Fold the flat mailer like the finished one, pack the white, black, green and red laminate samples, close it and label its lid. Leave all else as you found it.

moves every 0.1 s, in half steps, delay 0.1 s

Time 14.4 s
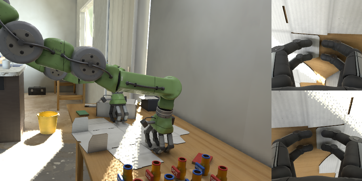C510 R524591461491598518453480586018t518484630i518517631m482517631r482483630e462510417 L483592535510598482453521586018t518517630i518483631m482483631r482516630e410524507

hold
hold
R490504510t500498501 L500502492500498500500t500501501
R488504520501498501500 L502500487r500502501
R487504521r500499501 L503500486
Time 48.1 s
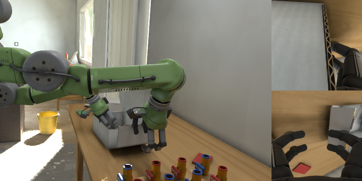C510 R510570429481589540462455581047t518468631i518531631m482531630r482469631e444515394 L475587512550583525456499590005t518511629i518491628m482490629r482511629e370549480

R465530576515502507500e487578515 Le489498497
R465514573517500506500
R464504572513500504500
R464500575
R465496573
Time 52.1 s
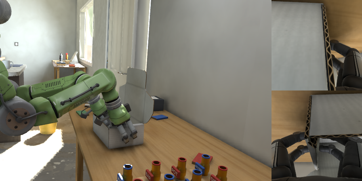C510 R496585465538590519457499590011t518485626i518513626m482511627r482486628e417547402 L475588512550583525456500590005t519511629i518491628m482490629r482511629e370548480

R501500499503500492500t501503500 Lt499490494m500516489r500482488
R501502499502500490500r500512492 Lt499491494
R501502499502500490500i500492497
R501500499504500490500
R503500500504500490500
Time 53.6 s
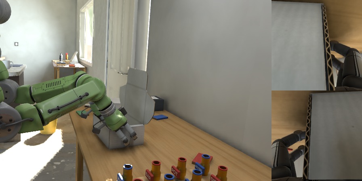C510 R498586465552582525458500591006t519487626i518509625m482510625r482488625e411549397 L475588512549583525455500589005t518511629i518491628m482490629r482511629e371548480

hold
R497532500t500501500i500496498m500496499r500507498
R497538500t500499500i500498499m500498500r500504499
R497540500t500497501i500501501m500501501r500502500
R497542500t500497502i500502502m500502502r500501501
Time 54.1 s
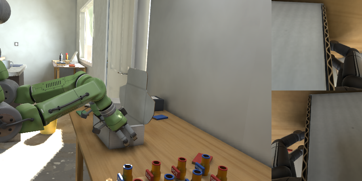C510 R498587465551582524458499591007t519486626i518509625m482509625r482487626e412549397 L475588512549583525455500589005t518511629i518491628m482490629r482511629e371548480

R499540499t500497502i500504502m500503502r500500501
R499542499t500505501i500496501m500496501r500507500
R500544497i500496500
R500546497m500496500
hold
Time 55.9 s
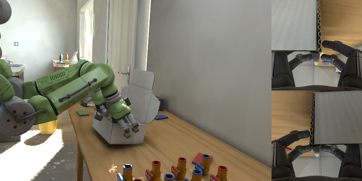C510 R496573464536592517455501589027t519478630i518521629m482520629r482479629e421544405 L473573512536591519455499589026t518521630i518479629m482479630r482521630e380543483

R496412473483500537500i500502501r500498501 L474412514481500535500i500498501m500498501
R503432452484500535500i500500501m500501501 L461432532481500535500r500501501
R509454432484500532500 L450454549483500534500
R515476421486500531500 L444476557484500530500
R514492425487500527500 L449492556487500527500
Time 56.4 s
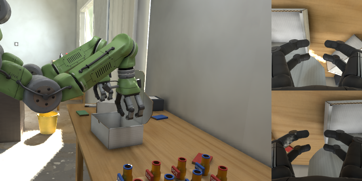C510 R498558450508600504455500589030t519477630i518523631m482523631r482477630e434529409 L462558521509600504455501590030t518523630i518477630m482477631r482523631e392528491

R509498452491500517500 L466500536491500517500
R503500480
Re501480499 Le497478497
L499498499
hold
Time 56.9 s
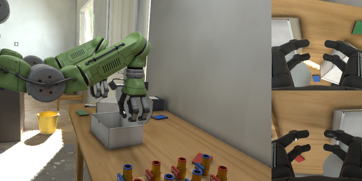C510 R499558444500600500455500589030t519477630i518523631m482523631r482477630e436524408 L457558526501600500455501590030t518523630i518477630m482477631r482523631e391521493

hold
hold
hold
L497498500
L494498500
L494498500
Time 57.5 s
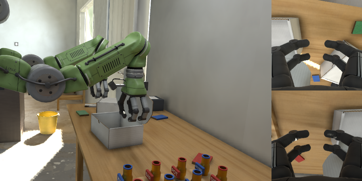C510 R499558444500600500455500589030t519477630i518523631m482523631r482477630e436524408 L457558526502600500455501589030t518523630i518477630m482477631r482523631e391521493

hold
L499498499501500501500
L499500499
Lt500501502i500499502m500499501r500501501
Lt500509509i500490509m500490508r500510508
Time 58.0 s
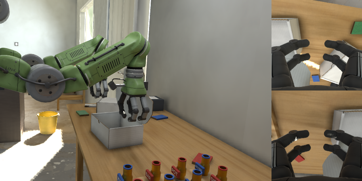C510 R499558444500600500455500589030t519477630i518523631m482523631r482477630e436524408 L457558526501600501455500589030t518523630i518477630m482477631r482523631e391521493

Lt500525516i500473516m500473516r500527516
Lt501537515i500459515m500459515r500541515
Lt501535508i500464508m500464508r500536508
Lt500525500i500475500m500474500r500525500
Lt500514498r500512498
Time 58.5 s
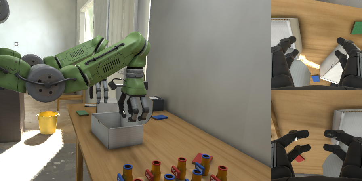C510 R499558444500600500455500589030t519477630i518523631m482523631r482477630e436524408 L457558526501600501455500589115t519564649i518434648m482434648r482566648e391521493

Lm500495499
hold
Rt499499501i500501501m500501501r500499501
Rt499490509i500509509m500510509r500490509 Li500499500
Rt500474516i500527516m500527516r500472516
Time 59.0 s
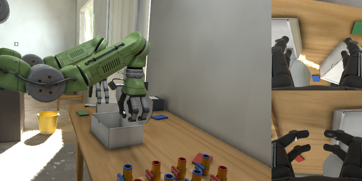C510 R499558444500600500455500589031t518476631i518524631m482524631r482477631e436524408 L457558526501600501455500589126t518574646i518427647m482426647r482574647e391521493

Rt500463515i500541515m500541515r500458515
Rt500465508i500536508m500536508r500464508
Rt500475500i500525500m500525500r500474500
Rt500486498m500512498
Ri500505499r500495499
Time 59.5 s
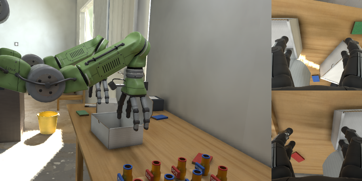C510 R499558444500600500455500589124t518430647i518571647m482571647r482429647e436524408 L457558526501600501455500589126t518574646i518426647m482426647r482574647e391521493

hold
Lt500499500i500501500r500499500
L483502517t500493500i500506500m500506500r500494500
L460506548500498500500t500488500i500512500m500512500r500488500
L443510567t500488500i500511500m500511500r500488500
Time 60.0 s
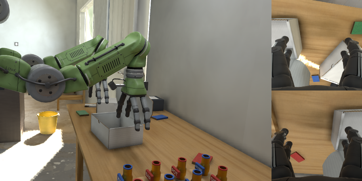C510 R499558444500600500455500589126t518426646i518574647m482574646r482426646e436524408 L455559529501600501455500589124t518570647i518430647m482430647r482570647e389521494

L437510576500498500500t500491500i500510500m500510500r500490500
L438510574501498501500t500495500i500504500m500504500r500496500
L438510574t500499500i500500499m500500499r500501500
L438512571500498503500t500500501i500510501m500510501r500490501
L438512571t500503500i500502500m500502500r500499500
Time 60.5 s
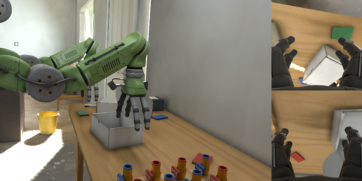C510 R499558444500600500455500589126t518426646i518574647m482574646r482426646e436524408 L439562548501600500454500589102t518558647i518441647m482441647r482559647e384522499

L438512571501498501500t500500499i500502500m500502500r500499500
L440510573t500489500i500513500m500513500r500488500
L454506553501498501500t500498499i500498499m500498499r500502499
L477502525t500501500
hold
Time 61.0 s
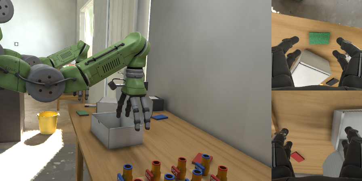C510 R499558445500600500455500589126t518426646i518574647m482574646r482426646e436524408 L426565565500600500452500588090t518554647i518449647m482449647r482552647e382522505

Li500496500m500496500
Lr500501500
hold
Re499484499 Le496476493
Re497486497 L499498496e497474494
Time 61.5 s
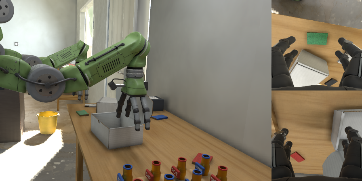C510 R499558444500600500455500589126t518426646i518574647m482574646r482426646e436524408 L426564565499600500452499588100t518558647i518442647m482442647r482557646e382522505

hold
L499496496
hold
hold
L508540506
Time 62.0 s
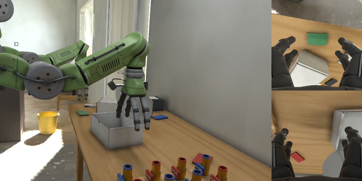C510 R499558444500600500455500589126t518426646i518574647m482574646r482426646e436522408 L426564564499600500452499588100t518558647i518442647m482442647r482557646e381519504

L517582511
L518606510
L513602507t500497500i500502500m500502500r500497500
L506574503t500496500i500504500m500504500r500496500
R497498497 L501538499t500491500i500511501m500511501r500488501
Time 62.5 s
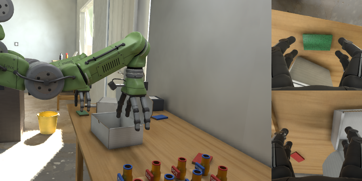C510 R499558445500600500455500589126t518426646i518574647m482574646r482426646e436522408 L429586567499600499452500588097t518556647i518443647m482443647r482556646e383528506

L499512496t500501500i500501500m500501500r500498500
Lt500495500i500508500m500508500r500492500
Lt500503500i500496500m500497500r500505500
Lt500500499i500501500m500501500r500498500
Lt500497500i500504500m500504500r500500499
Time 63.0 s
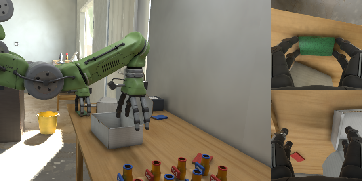C510 R499558444500600500455500589126t518426646i518574647m482574646r482426646e436522408 L429588567500600500452500588088t518552647i518449647m482448647r482551647e383529505

Lt500494500i500504500m500504500r500501500
Lm500504500
Lt500501500i500505500m500505500
Lt500499500i500504500r500494500
Lt500492500i500512500m500512500r500485500
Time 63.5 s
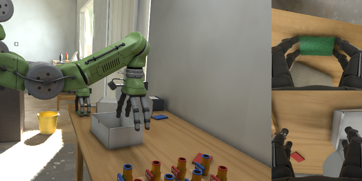C510 R499558444500600500455500589126t518426646i518574647m482574646r482426646e436522408 L429588567500600500452500588083t518550647i518451647m482451647r482552647e383529505

Lt500485499i500519499m500519499r500478498
L499494499t500484499i500522498m500522498r500479498
L499456499t500486499
L500414497
L509392486m500521499
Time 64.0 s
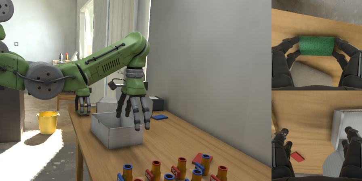C510 R499558445500600500455500589126t518426646i518574647m482574646r482426646e436522408 L429583567500600500452500588080t518548646i518452647m482452646r482547647e383526505

L519400468500502500500
L535428441
L550460420
L559482409
L559490406
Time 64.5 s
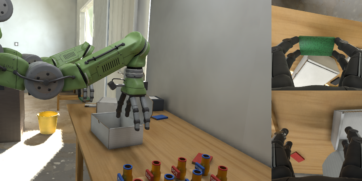C510 R499558444500600500455500589126t518426646i518574647m482574646r482426646e436522408 L438565554499600501453499588080t518548646i518452647m482452646r482547647e385521500

L558496404
L558496404
L558496404
L559496406
L559496406
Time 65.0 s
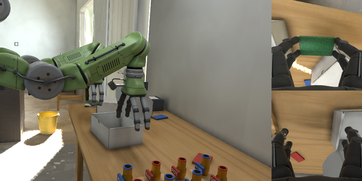C510 R499558444500600500455500589126t518426646i518574647m482574646r482426646e436522408 L453564530499600501453499588080t518548646i518452647m482452646r482547647e390523492

L559496406
L559494406
L558496407
L558496407
L558496407
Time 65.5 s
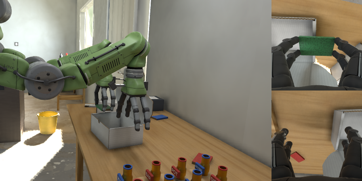C510 R499558444500600500455500589126t518426646i518574647m482574646r482426646e436522408 L468563508499600501453499588080t518548646i518452647m482452646r482547647e397523488

L558494407
L552494413
L532496444
hold
L499498499
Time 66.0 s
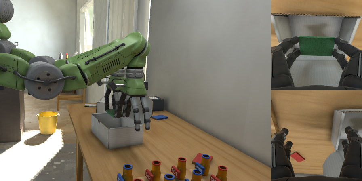C510 R499558444500600500455500589126t518426646i518574647m482574646r482426646e436522408 L482563486499600501453499588080t518548646i518452647m482452646r482547647e408521481

hold
L497498503
hold
L497498503
R499498499 L499498504
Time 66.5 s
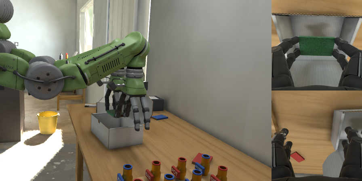C510 R499558444500600500455500589126t518426646i518574647m482574646r482426646e436522408 L482563486499600500453499588080t518548646i518452647m482452646r482547647e408521481

R497498497
hold
hold
hold
R510500462e502490484 L497538500
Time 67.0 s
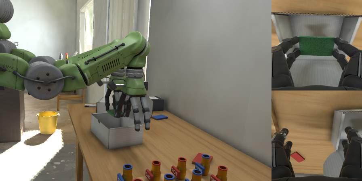C510 R499558444500600500455500589126t518426646i518574647m482574646r482426646e436522407 L482563487499600500453499588080t518548646i518452647m482452646r482547647e408521481

R522502422e496482467 L497574500
R526504401e498478460 L496588499
R525502403 L499576499
R525502403 L497562500
R526504404 L496550501
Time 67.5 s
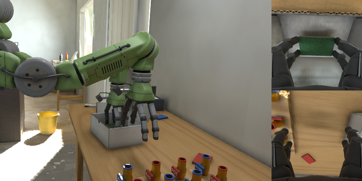C510 R506559421500600501455499589126t518426646i518574647m482574646r482426647e435519398 L482582487499600500453499588080t518548646i518452647m482452646r482547647e406530481

R526504404 L497536500
R525502406 L499526501t500490500i500516500m500516500r500485500
R525502406 L499514501t500497500i500505500m500505500r500495500
R524502410 L497504500t500501500i500499500m500499500r500501500
R515502444 L496498499t500501500r500501500
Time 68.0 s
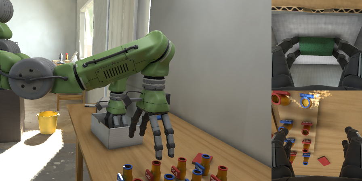C510 R513560397500600501455499589126t518426646i518574647m482574646r482426647e438518390 L482588487500600500453500588082t518549646i518452646m482451646r482549647e405532481

R504500479 L497486500t500501500i500498500m500498500r500501500
L499448501t500502500i500498500m500498500r500502500
L496408504500502500500t500506500i500494500m500494500r500506500
L487392518500506500500t500508500i500493500m500493500r500508500
L477402537500510500500t500495500i500504500m500504500r500497500
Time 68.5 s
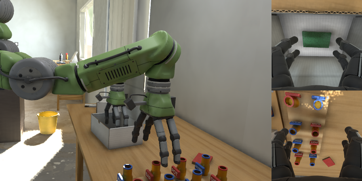C510 R514561394500600500455500589126t518426646i518574647m482574646r482426647e439518390 L481575487500600500454500589091t518554647i518447647m482446647r482553647e406529481

L464432563499516501500t500490500i500512500m500512500r500489500
L451464587500522503500t500486500
L444484600500526503500t500499500i500501500m500501500r500499500
L442490601501526501500t500497500i500506500m500506500r500495500
L442492601501526501500t500504500i500503500m500504500
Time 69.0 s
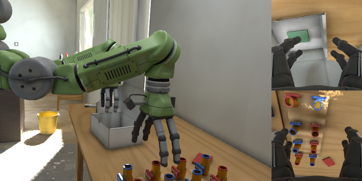C510 R514560394500600500455500589126t518426646i518574647m482574646r482426647e439518390 L470562509500600500473500596075t518546647i518455647m482454647r482546647e398522489

L444492600501528501500t500499500i500504500
L445492601500528500500t500497500
L452492600500528500500
L479494602501530501500t500499500i500503500m500503500r500497500
L513494599501532501500t500494500i500511499m500511499r500489499
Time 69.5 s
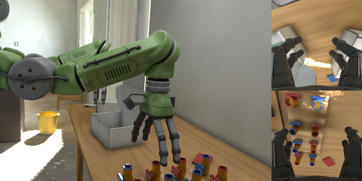C510 R513560394500600500455500589126t518426646i518574647m482574646r482426647e439518390 L458561535500600500498500600068t518543647i518459647m482459647r482541647e394519498

L550496588501530501500t500498500i500500499m500499500r500500499
L571496570503526500500t500499500i500497500m500497500r500503500
L555496539501516499500
L521496513
hold
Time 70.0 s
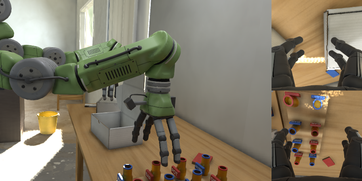C510 R514561394500600500455500589126t518426646i518574647m482574646r482426647e439518390 L470561550498600499516501599065t518541647i518460646m482460646r482540647e407512508

L496496496
hold
hold
L501502499
L503502497
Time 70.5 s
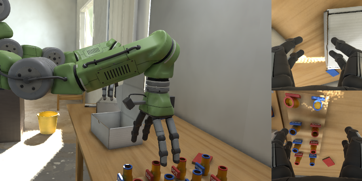C510 R514560394500600500455500589126t518426646i518574647m482574646r482426647e439518390 L470561550499600500516500599066t518541647i518459647m482459646r482541647e407513508

L500500497
hold
hold
hold
B502502501
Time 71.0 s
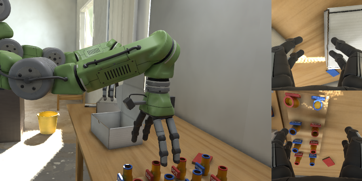C510 R514560394500600500455500589126t518426646i518574647m482574646r482426647e439518390 L470561550499600500516500599066t518541647i518459647m482459646r482541647e407513508

B508507502
B518514504
L500502506500500500500 B529522506
R501500510499500501500 B537529509
B544535510
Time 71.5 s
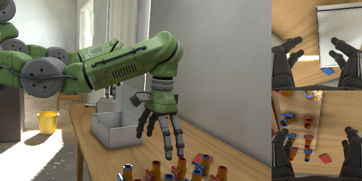C510 R519560404501600501453500589126t518426646i518574647m482574646r482426647e443518398 L473560560500600501515499599066t518541647i518459647m482459646r482541647e410513516

R501500507 B548539511
B551541512
B550540512
B547538511
B542534510
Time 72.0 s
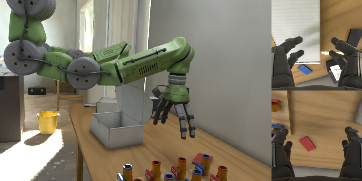C510 R536561445500600500449500586126t518426646i518574647m482574646r482426647e462518435 L483561598499600500510500599066t518541647i518459647m482459646r482541647e423513551

B536528509
B527521507
B517514504
B507506502
hold
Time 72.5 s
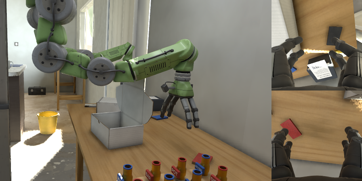C510 R543561463500600500448500585126t518426646i518574647m482574646r482426647e468518452 L487561615499600500508500600066t518541647i518459647m482459646r482541647e427513567

hold
hold
hold
hold
hold
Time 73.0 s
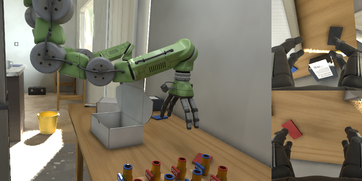C510 R543561461500600500448500585126t518426646i518574647m482574646r482426647e469518451 L487561613499600500508500600066t518541647i518459647m482459646r482541647e427513567

hold
hold
L496496496
hold
L500504520
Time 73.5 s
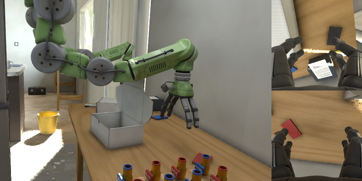C510 R543560461500600500448500585126t518426646i518574647m482574646r482426647e469518451 L487561613499600500508500600066t518541647i518459647m482459646r482541647e427513567

L501510555
L501516583500502500500
L500518592
L498512572500502497500
L498504535
